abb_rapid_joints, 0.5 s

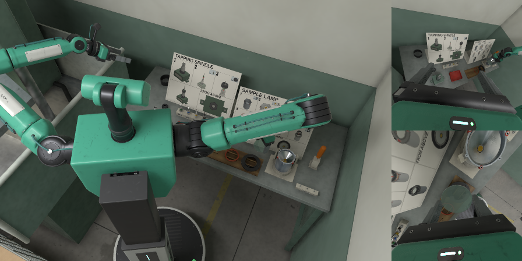R joints 14 114 -65 121 -92 36 91, 259 -585 988, -1 0 -100, -97 -24 1, 75. L joints 126 44 -117 113 135 -28 173, 563 42 1346, 23 -78 -58, -85 -45 27, 110. Torso joints 792. Base. Camera -562 -188 2283, 59 -5 -81, -9 -100 -1
T_ROB_R: MoveAbsJ [13.6,114.2,-65.1,121.1,-91.8,36.4,90.8], vmax, fine, tool0;
T_ROB_R: g_MoveTo 74.9;
T_ROB_L: MoveAbsJ [126.1,44.5,-116.8,113.4,134.7,-28.2,172.7], vmax, fine, tool0;
T_ROB_L: g_MoveTo 110.0;
Set_torso [792.5];
Set_base [0.0,0.0,0.0];

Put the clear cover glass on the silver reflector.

T_ROB_R: MoveAbsJ [19.7,116.5,-77.9,107.4,-70.8,33.0,73.1], vmax, fine, tool0;
T_ROB_R: g_MoveTo 65.1;
T_ROB_L: MoveAbsJ [126.2,44.5,-116.8,113.3,134.8,-28.4,172.7], vmax, fine, tool0;
Set_torso [791.5];
Set_base [-0.1,0.0,0.0];
